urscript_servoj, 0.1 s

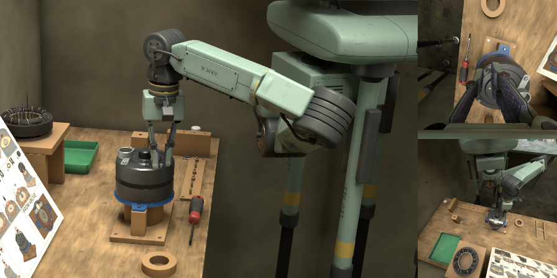R joints -80 113 60 126 53 98 -135, 538 42 181, 0 0 -100, 99 -17 0, 14. Torso joints 598. Base. Camera 954 1372 768, -34 -87 -36, -94 34 6
servoj([-1.4011, 1.9765, 1.0443, 2.1996, 0.9324, 1.7134, -2.3535])
rq_move(225)
set_torso([0.598])
set_base([0.000, 0.000, 0.0000])

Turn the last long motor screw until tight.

servoj([-1.4012, 1.9762, 1.0462, 2.2012, 0.9335, 1.7117, -2.3539])
rq_move(240)
set_base([0.000, 0.000, -0.0002])
